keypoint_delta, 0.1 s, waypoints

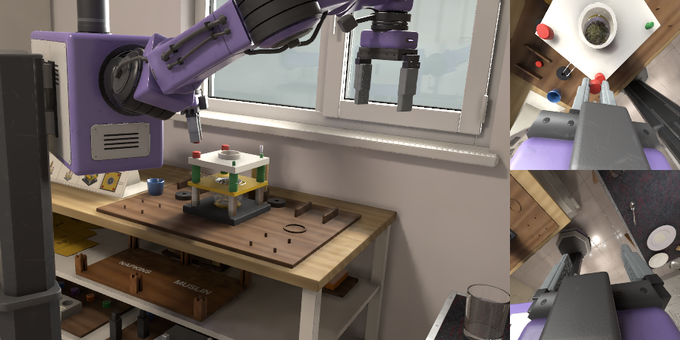R 235 96 936, 0 100 0, 54 0 -84, 94. L -158 278 1473, 16 99 -1, -6 0 -100, 23. Base. Camera 515, 1 24 97, 100 -4 0

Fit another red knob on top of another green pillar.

R501501499500499501500499501 L564497457496499513502499467 B500500501
